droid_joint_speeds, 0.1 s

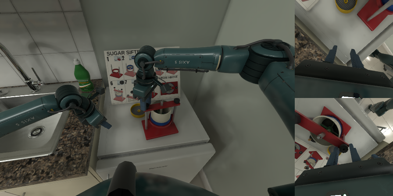R joints 93 23 -98 90 -87 84 -166, 477 -62 1043, 0 0 -100, -80 60 0, 34. L joints 64 45 -76 109 -112 71 8, 462 121 974, 20 -28 -94, -81 -59 0, 42. Torso joints 493. Base. Head -8 43. Camera 111 -12 1426, 72 -11 -68, -15 -99 0

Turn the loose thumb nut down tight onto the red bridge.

[0.00, 0.00, 0.00, 0.00, 0.00, 0.00, 0.48, 0.80, 0.00, 0.00, 0.00, 0.00, 0.00, 0.00, 0.00, 0.61, 0.000, 0.000, 0.000, 0.00, 0.00, 0.00]
